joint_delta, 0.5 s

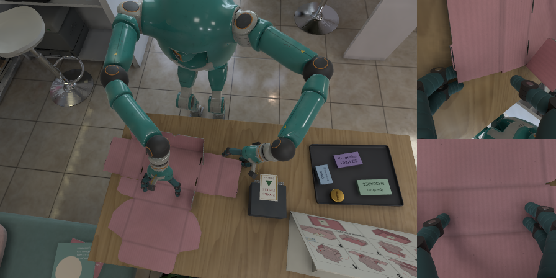R joints 128 25 -88 48 -100 73 -34, 732 3 23, 43 -7 -90, -5 -100 6, 105, tips 0 -62 145, 12 61 147, -12 61 146. L joints 106 83 -76 82 -45 73 -76, 571 252 35, -3 -61 -79, -3 -79 61, 65, tips 0 42 142, 12 -40 142, -12 -40 142. Torso joints 328. Base. Camera 832 247 891, -35 -11 -93, -17 98 -5

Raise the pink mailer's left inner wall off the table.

R504493498493500508502501t500500500i500500500m500500501 L511445503425490521493501t500499499i500499500m500499501 B500500500
